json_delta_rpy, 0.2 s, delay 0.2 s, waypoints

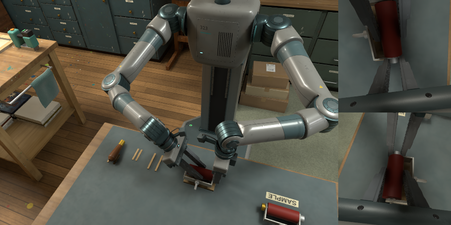R 655 92 50, -2 67 -74, 100 4 2, 39. L 652 159 41, 2 -6 -100, -100 -5 -2, 21. Camera 1150 227 915, -62 -31 -72, -37 92 -7

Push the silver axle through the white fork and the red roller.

{"right": {"position": {"x": -2.2, "y": 4.8, "z": 40.0}, "rotation": {"roll": -21.6, "pitch": -4.8, "yaw": 6.1}, "grip": 0.23}, "left": {"position": {"x": -5.5, "y": -8.4, "z": 18.0}, "rotation": {"roll": -22.5, "pitch": -4.6, "yaw": 5.9}, "grip": 0.00}}
